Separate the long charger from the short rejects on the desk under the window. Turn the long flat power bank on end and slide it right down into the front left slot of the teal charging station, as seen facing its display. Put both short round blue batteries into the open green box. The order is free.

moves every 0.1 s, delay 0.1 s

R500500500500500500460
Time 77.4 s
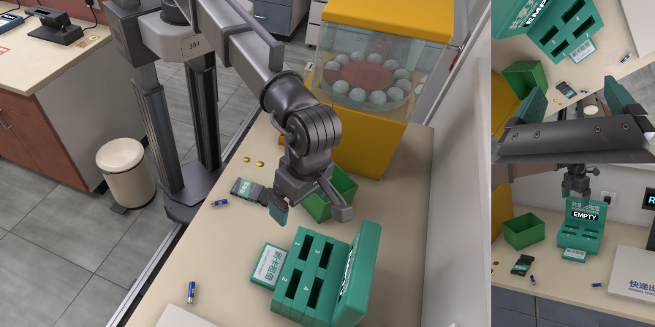C548 R527631339500600500422500437094e517582362

R496500499500501500460
R491500497500503500460
R478500493500507500500
R465500489500512500460
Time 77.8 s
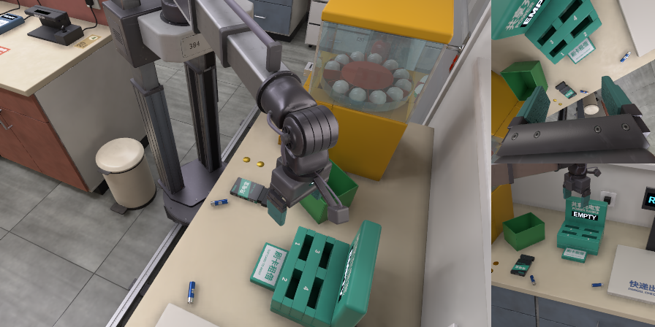C548 R525631339500600500421500439082e516582362

R452500485500516500465
R443500482500519500500
R437500481500521500500
R436500480500522500500
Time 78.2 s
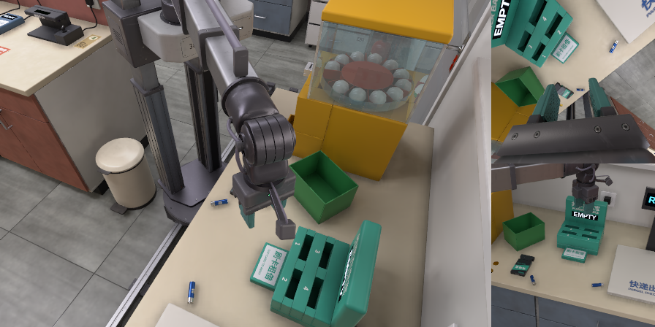C548 R507631333501600500410501457046e502582358

R437500481500522501500
R437500480500521501500
R444500483500519501500
R452500485500516500500
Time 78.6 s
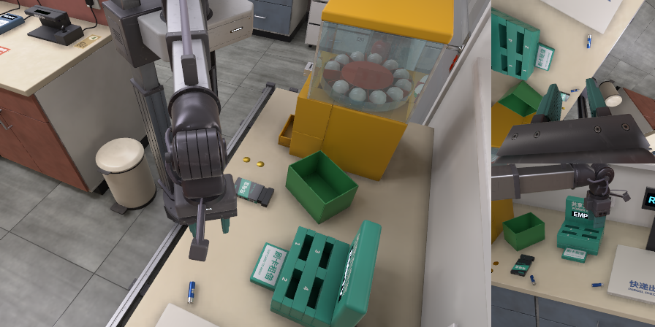C548 R480631325500600500401500487042e477582350

R465500489500512500500
R476500492500508501500
R487500496500504501500
hold
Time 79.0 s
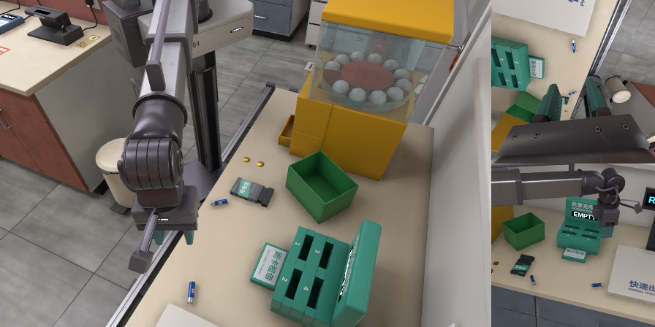C548 R470631322500600500400500499042e468582346

hold
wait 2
R501503500
R500508500e500508500
R500514500e500514500
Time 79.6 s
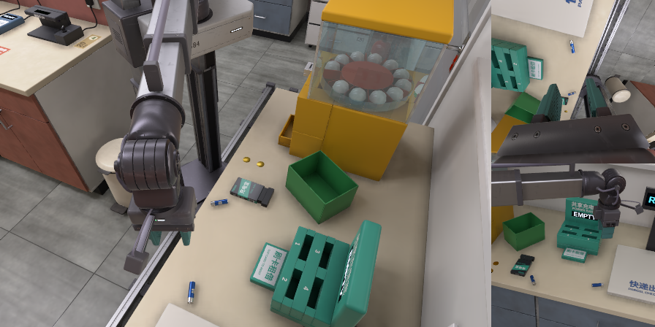C548 R470631322500600500400500499042e468583346

R500519500e500519500
R500524500e500522500
R500530500e500525500
R500533500e500526500
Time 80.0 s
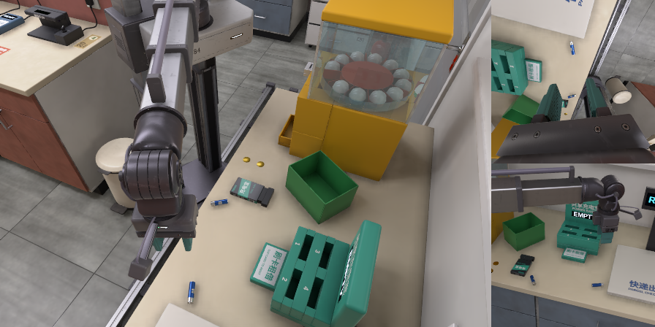C548 R469639322500600500400500499042e468591346

R500533500e500526500
R500532500e500526500
R500533500e500526500
R500532500e500525500
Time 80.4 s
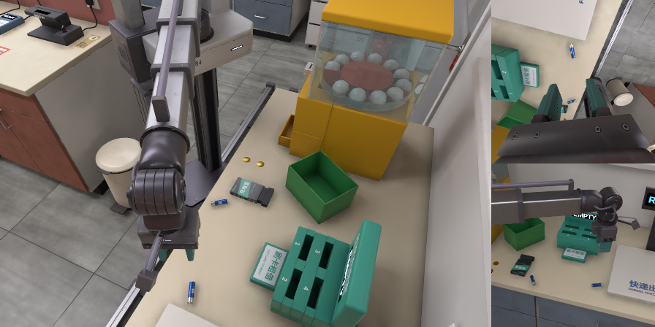C548 R469648322500600500400500499042e468599346

R500532500e500525500
R500532500e500525500
R500532500e500525500
R500531500e500525500
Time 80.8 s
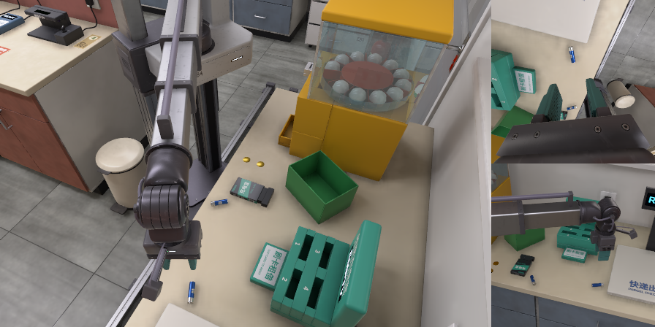C548 R469659322500600500400500499042e468611346

R500533500e500525500
R500532500e500525500
R500532500e500525500
R500532500e500526500
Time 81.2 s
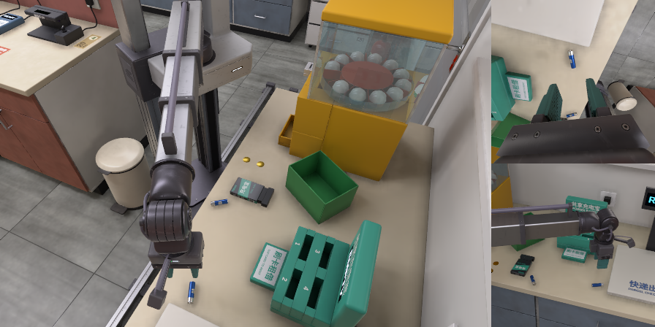C548 R469669322500600500400500499042e468621346

R500533500e500526500
R500532500e500526500
R500532500e500525500
R500530500e500526500
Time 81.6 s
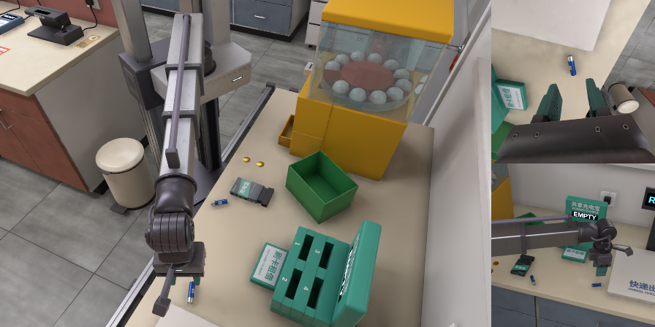C548 R469678322500600500400500499042e467629346

R500527500e500526500
R500522500e500522500
R500514500e500514500
hold
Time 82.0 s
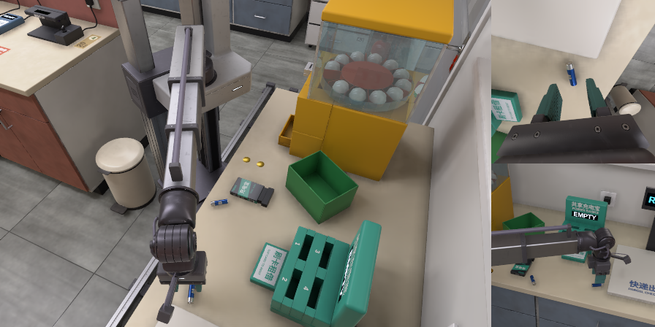C548 R469687322500600500400500499042e467639346

hold
hold
hold
R500501500
R500506500e500506500
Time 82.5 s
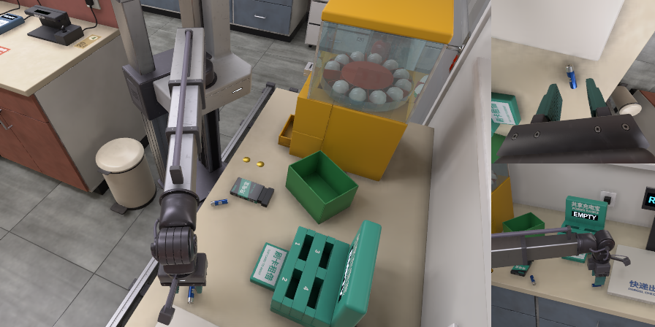C548 R469689322500600500400500499042e467640346

R500514500e500514500
R500521500e500521500
R500525500e500524500
R500523500e500523500
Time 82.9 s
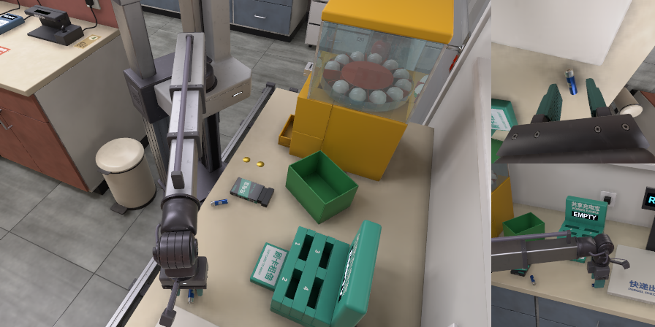C548 R469694322500600500400500499042e467644346

R500516500e500516500
hold
hold
R500500500
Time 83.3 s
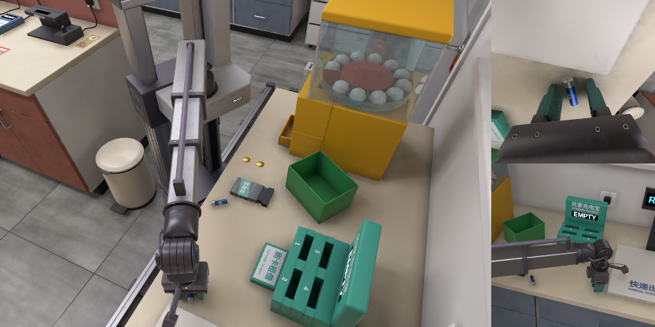C548 R469699322500600500400500499042e467651346

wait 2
R500500500500500500460
R500500500500500500460
R500500500500500500460
hold
R500500500500500500468
hold
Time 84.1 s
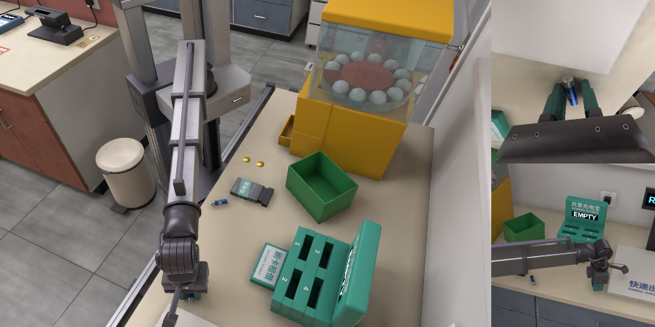C548 R469699322500600500400500499024e467650346

R501500499
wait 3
R501498499
R501493499e501493500
R500485500e500485500
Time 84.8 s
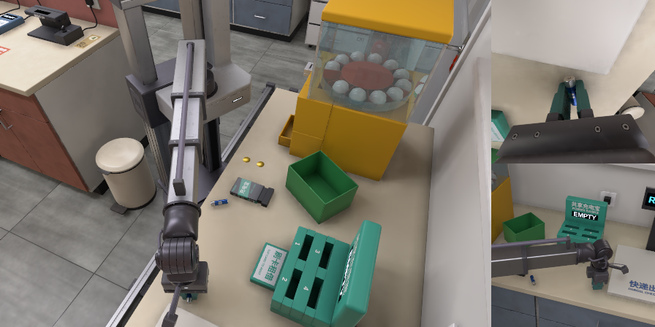C548 R469699322500600500400500499013e467650346

R500477501e500479500
R500470500e500475500
R500466500e500474500
R500467500e500474500
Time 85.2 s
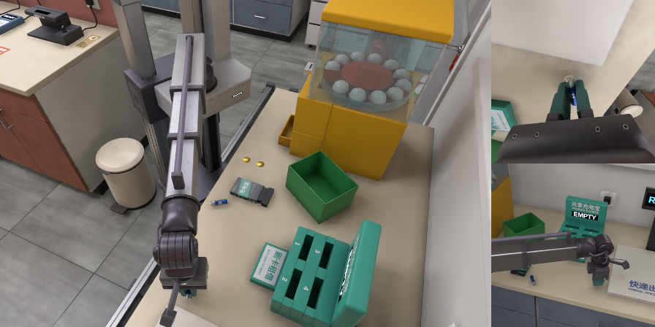C548 R470692322500600500400500499013e468643347

R500467500e500474500
R500468500e500475500
R500467500e500474500
R500468500e500475500
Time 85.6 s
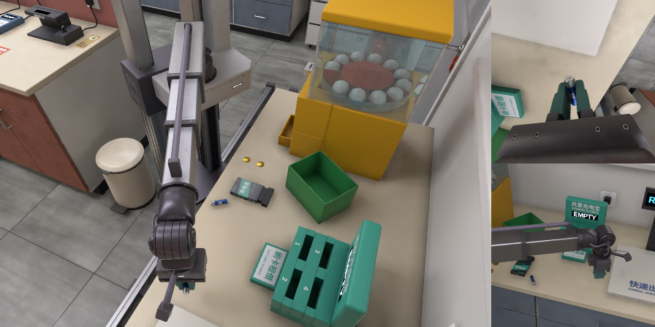C548 R470681322500600500400500499013e468631346

R500469500e500475500
R500473500e500475500
R500481500e500481500
hold
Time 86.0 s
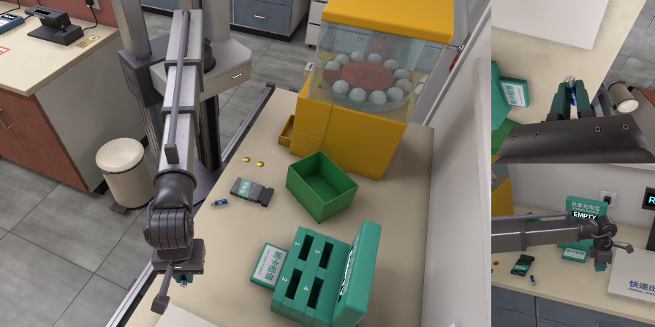C548 R470672322500600500400500499013e468623346

hold
hold
R504500504500497500500
R510500510500492500500
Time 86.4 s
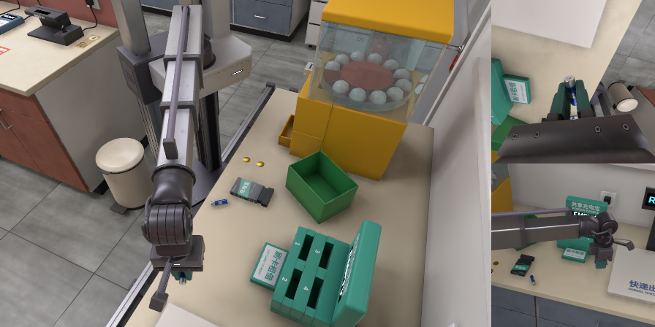C548 R470670322500600500400500499013e468621347

R521500520500484500500
R531500529500477500500
R541500538500470500500
R546500543500466500500
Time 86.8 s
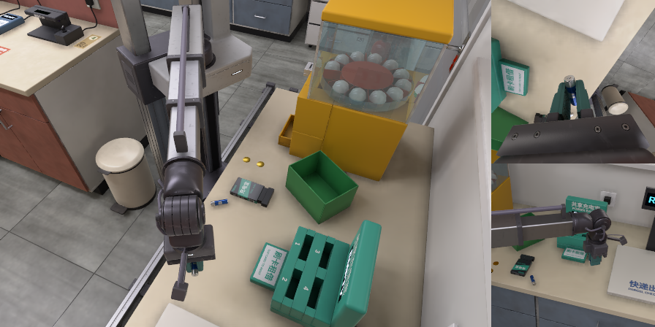C548 R478670330500600500403500477013e477621356

R549500546500464500500
R550500547501463500500
R550500546501463500500
R549500546501463499500
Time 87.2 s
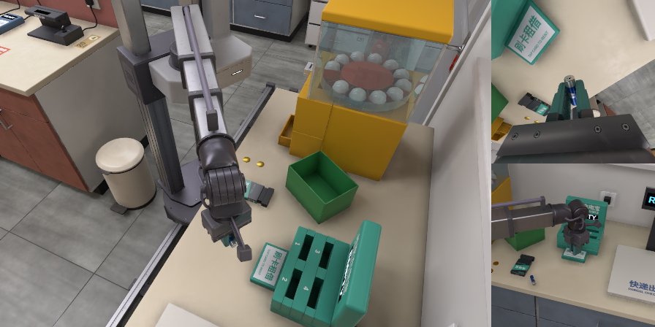C548 R497670347499600500424499435013e492621373

R549500546500463499500
R549500546500463499500
R550500546500464500500
R550500546501464500500
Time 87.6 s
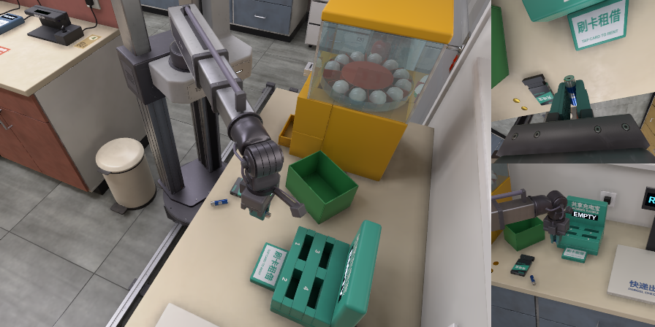C548 R515670364500600499463499407013e507621389

R550500546501463500500
R549500545501463500500
R548500545500464499500
R547500544500465499500
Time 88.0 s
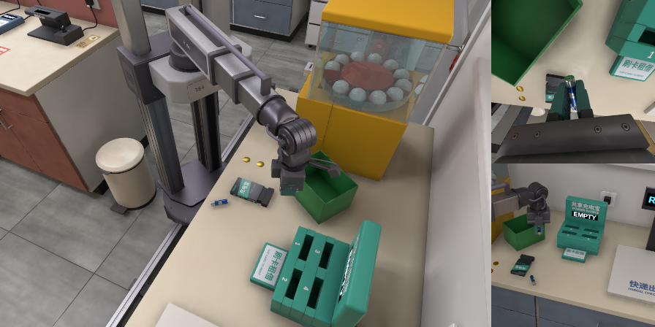C548 R534670382499600500511500401013e522621404

R541500538500470499500
R534500531501475500500
R524500521501483500500
R515500513501489500500
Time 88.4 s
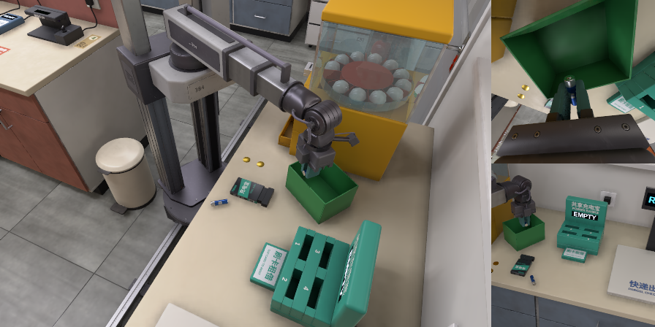C548 R547670394500600500544500410013e531621413

R508500506500494499500
hold
hold
hold
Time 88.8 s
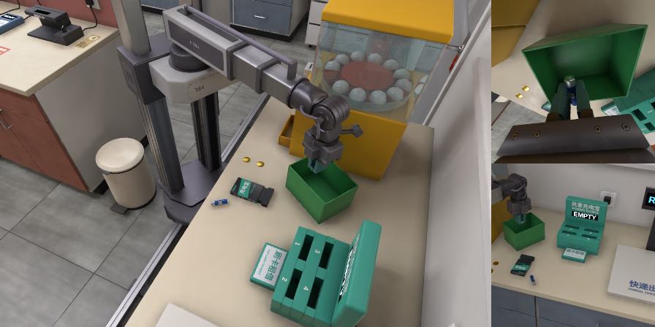C548 R551670398500600500554500416013e534621416

R499501500
R499504500e500504500
R500511500e500511500
R500519500e501519500
R500527500e501524500
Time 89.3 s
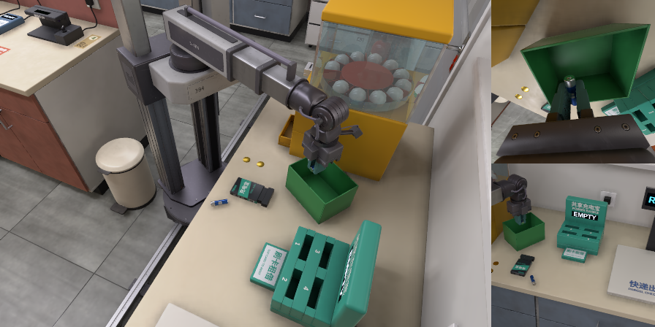C548 R551672398500600500553500415013e534624416

R500533500e501526500
R500533500e501526500
R500533500e501526500
R500532500e501526500
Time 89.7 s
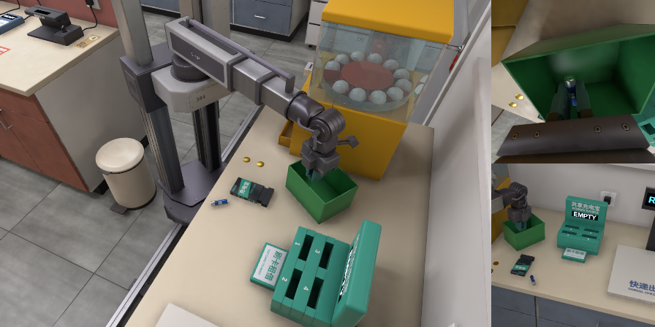C548 R551681398500600500553500415013e534632416

R500532500e501525500
R500532500e501525500
R500531500e501525500
R500527500e501526500
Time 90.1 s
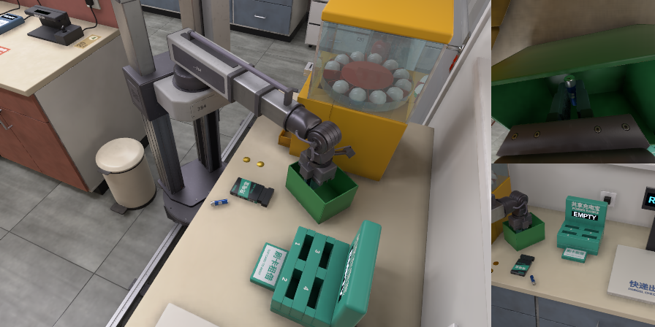C548 R551692398500600500553500415013e534644416

R500519500e501519500
hold
hold
hold
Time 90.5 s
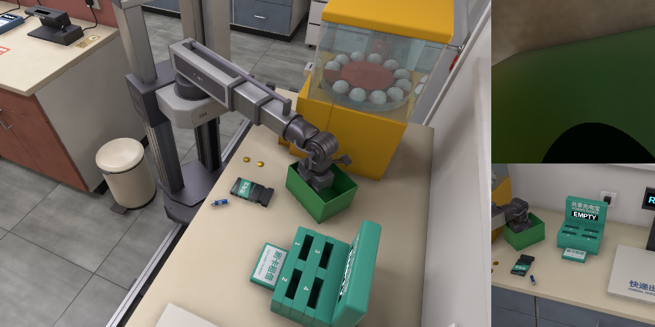C548 R551698398500600500553500415013e534649416

R500500500500500500510
R500500500500500500508
hold
hold
hold
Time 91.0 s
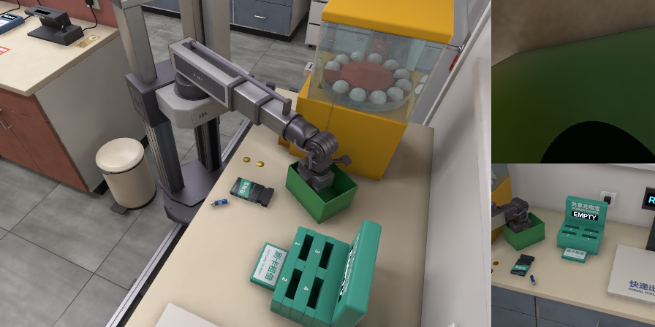C548 R551698398500600500553500415017e534649416

hold
hold
hold
R500499500
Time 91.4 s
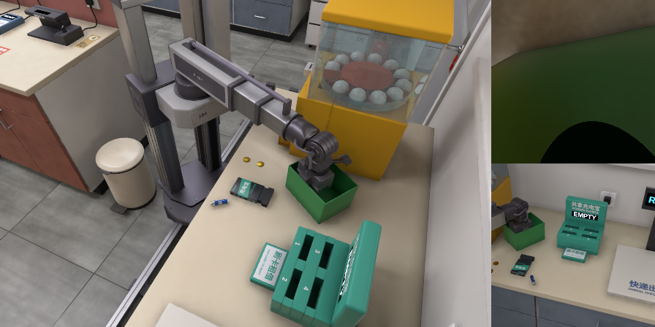C548 R551698398500600500553500415021e534649416

R500494500e501494500
R500486500e501486500
R500477500e501479500
R500471500e501475499
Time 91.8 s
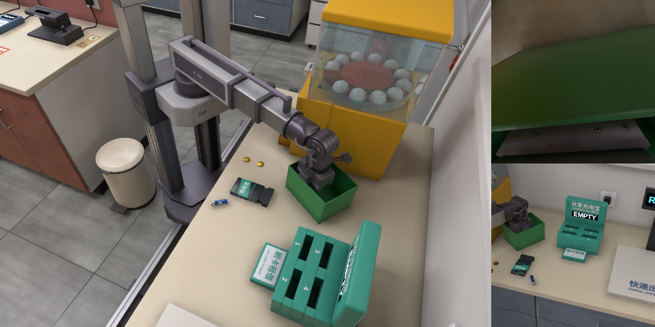C548 R551694398500600500553500415021e534645416

R500467500e501474499
R500467500e501474499
R500467500e501474499
R500468500e501475499
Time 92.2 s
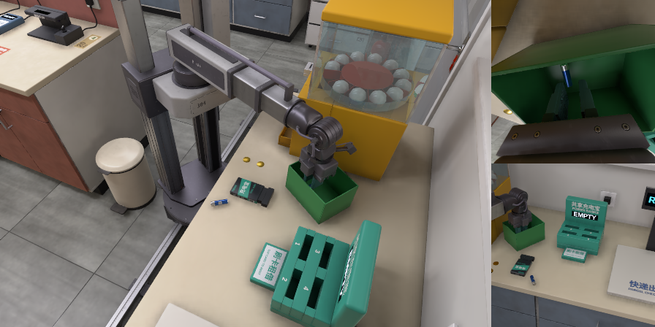C548 R551684398500600500553500415021e534635416

R500468500e501475499
R500468500e501475499
R500470500e501474499
R500475500e501475499
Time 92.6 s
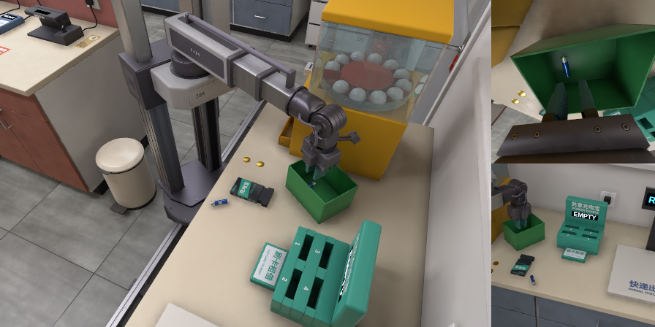C548 R551675398500600500553500415021e534627416

R500483500e501483499
hold
hold
hold
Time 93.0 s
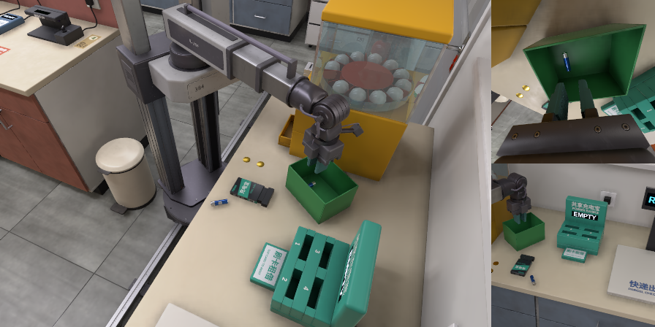C548 R551669398500600500553500415021e534620416

R493500499500501500521
R484500497500503500500
R468500494500505500500
R453500492500507500500
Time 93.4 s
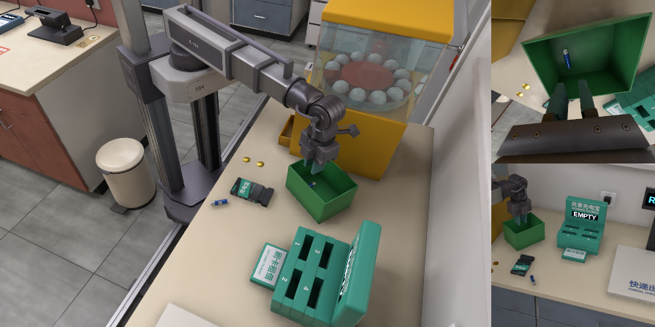C548 R546669397500600500551500414021e529620416

R438500490500509501500
R430500489500510501500
R426500488500511501500
R425500487500511500500
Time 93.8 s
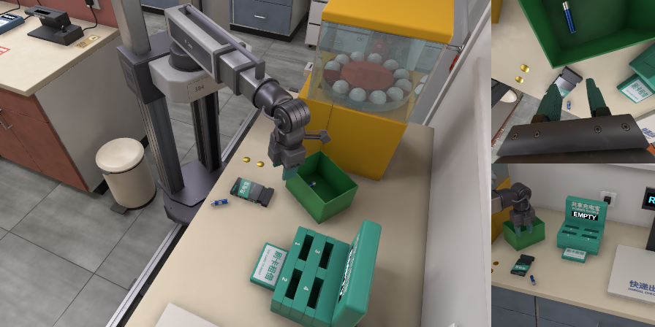C548 R525669393500600500541500409042e514620415

R425500487500511500500
R428500488500511501500
R437500490500510501500
R449500492500508501500
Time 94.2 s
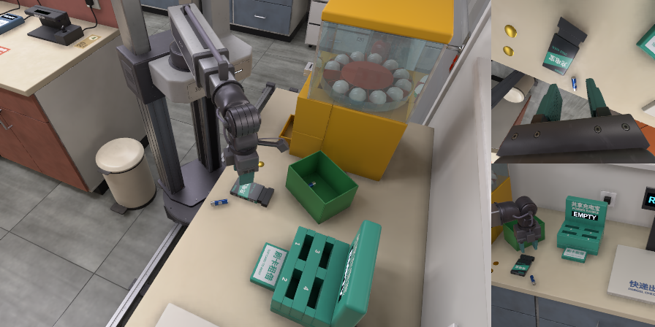C548 R495669389501600501526500403042e486620412

R464500494500505501500
R477500496500503501500
R489500497
R496500498499501501500
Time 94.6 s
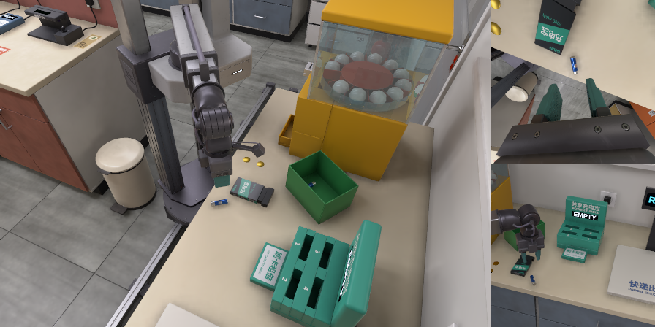C548 R485669387501600501521501402042e479620411

R499500499
hold
hold
R500502500
R500508500e500508500
